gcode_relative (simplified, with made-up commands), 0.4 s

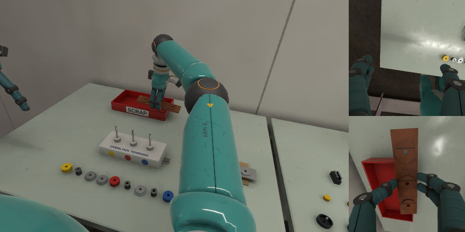R 717 -61 78, 18 8 -98, -98 12 -17, 34, tips 0 -26 145, 12 26 146, -12 26 146. L 429 317 181, 0 0 -100, 0 -100 0, 126, tips 0 75 145, 12 -74 147, -12 -74 147. Base. Camera 20 -202 482, 83 9 -55, 15 -99 6

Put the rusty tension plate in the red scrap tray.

T1 G91 G1 X0.0 Y0.0 Z0.0 A0.1 B-0.1 C0.0 S19.5
M100 (base) 36.3 40.8 0.0
